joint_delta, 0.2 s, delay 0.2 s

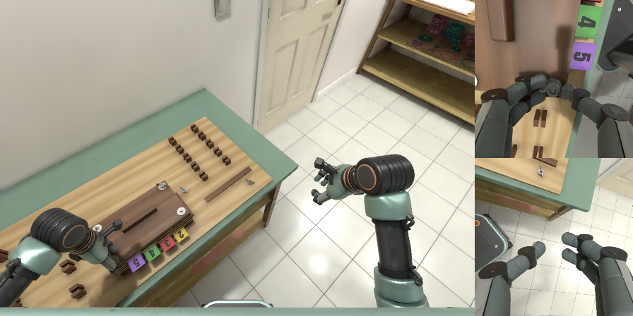R joints -5 11 130 19 -100 42, 439 -226 1066, 39 16 -91, 81 -53 26, 19, tips 0 -19 146, 12 18 147, -12 17 147. L joints -29 42 124 36 -88 66, 280 352 946, 0 1 -100, -72 -69 -1, 19, tips 0 19 145, 12 -17 147, -12 -18 147. Torso joints 890. Base. Head 0 54. Camera 124 1 1641, 58 0 -81, 0 -100 0

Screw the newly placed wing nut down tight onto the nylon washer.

R500500500500500500499t500500500i500500500m500500500 L500493495495501359499t500500501i500499500m500500501
